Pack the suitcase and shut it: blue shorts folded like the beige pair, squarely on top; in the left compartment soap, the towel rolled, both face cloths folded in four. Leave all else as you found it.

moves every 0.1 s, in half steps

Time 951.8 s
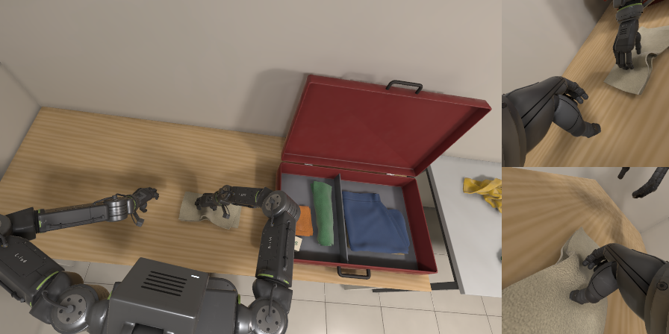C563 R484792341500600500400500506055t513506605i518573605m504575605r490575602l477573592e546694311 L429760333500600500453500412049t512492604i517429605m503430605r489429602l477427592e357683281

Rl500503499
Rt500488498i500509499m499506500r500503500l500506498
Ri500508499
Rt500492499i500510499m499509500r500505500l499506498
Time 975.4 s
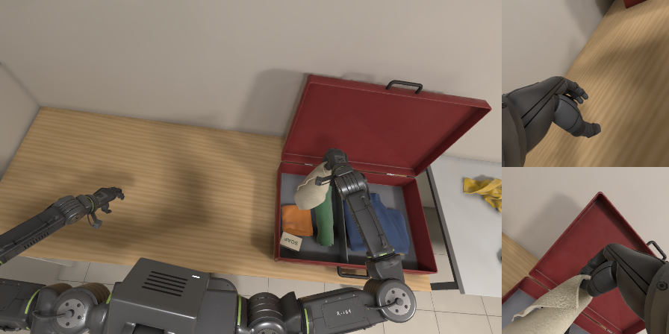C563 R588695357502595531506469595000t511529603i517538604m503541607r489539603l477540592e605670249 L399752328500600500453500412049t512492604i517429605m503430605r489429602l477427592e348684250

hold
hold
hold
hold
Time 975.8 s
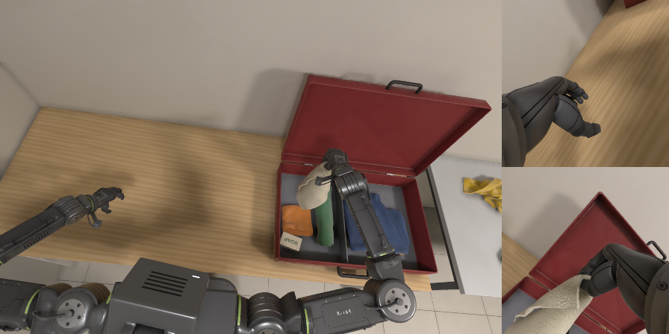C563 R588695357502595531506469595000t511529603i517538604m503541607r489539603l477540592e605670249 L399752328500600500453500412049t512492604i517429605m503430605r489429602l477427592e348684250

hold
hold
hold
hold
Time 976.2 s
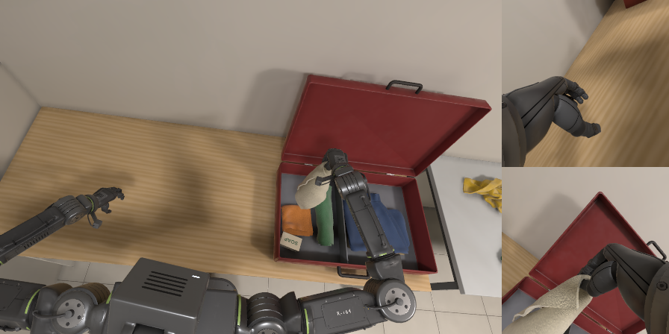C563 R588695357502595531506469595000t511529603i517538604m503541607r489539603l477540592e605670249 L399752328500600500453500412049t512492604i517429605m503430605r489429602l477427592e348684250

hold
hold
hold
hold
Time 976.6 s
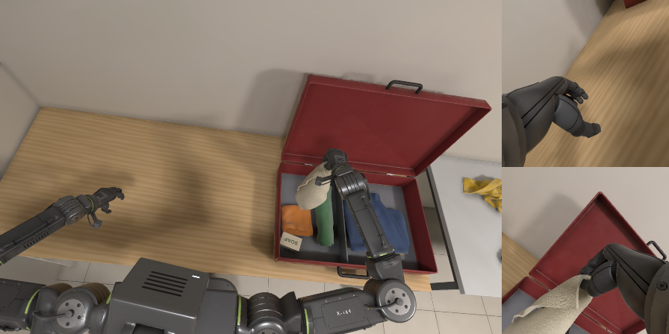C563 R588695357502595531506469595000t511529603i517538604m503541607r489539603l477540592e605670249 L399752328500600500453500412049t512492604i517429605m503430605r489429602l477427592e348684250

hold
hold
hold
hold
